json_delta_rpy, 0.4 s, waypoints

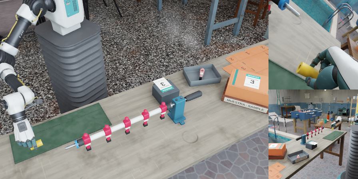R 439 -578 81, 0 0 -100, 94 -34 0, 10, tips 16 29 124, 20 65 125, 6 44 68, -9 40 60, -21 39 54. Base. Camera 1281 -770 1060, -52 53 -67, 73 68 -2

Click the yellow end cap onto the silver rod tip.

{"arm": {"position": {"x": 81.8, "y": 14.5, "z": 23.9}, "rotation": {"roll": 0.0, "pitch": 0.5, "yaw": 0.5}, "grip": 0.00, "thumb": {"thumb_x": 3.8, "thumb_y": 28.5, "thumb_z": -11.4}, "index": {"index_x": 1.1, "index_y": -28.0, "index_z": -12.1}, "middle": {"middle_x": 0.0, "middle_y": 0.0, "middle_z": -4.4}, "ring": {"ring_x": 0.0, "ring_y": 1.0, "ring_z": -3.0}, "little": {"little_x": -0.1, "little_y": 1.2, "little_z": -3.0}}, "base": {"forward": 0.0, "left": 0.1, "turn_left": 0.0}}
